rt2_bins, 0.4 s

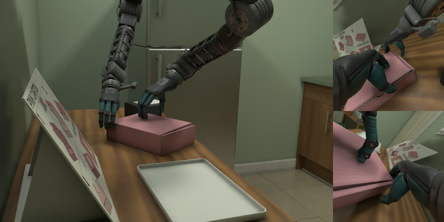R 209 -94 47, 16 25 -96, 29 91 29, 64, tips 15 6 125, 21 84 125, 4 87 125, -13 87 122. L 67 -89 81, 16 -10 -98, -93 -33 -12, 65, tips 15 -8 124, 21 -87 126, 4 -88 125, -12 -87 121. Base. Camera 456 1029 365, -36 -90 -23, -93 37 2

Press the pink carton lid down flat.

0 128 128 128 128 128 128 84 128 128 128 128 130 128 128 128 128 128 128 128 128 128 122 126 130 128 91 128 128 128 128 128 128 128 129 128 128 128 128 128 128 128
